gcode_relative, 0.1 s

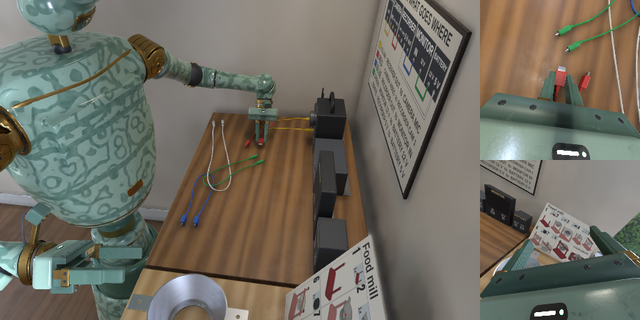R 418 -272 1167, 87 49 -9, 44 -65 62, 110. L 299 529 876, 16 -52 -84, -96 -30 0, 20. Base. Camera 744 -469 1632, -38 69 -62, 89 46 -3

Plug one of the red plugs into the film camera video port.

T2 G91 G1 X0.4 Y0.2 Z4.8 A0.0 B0.0 C0.8 S0.4
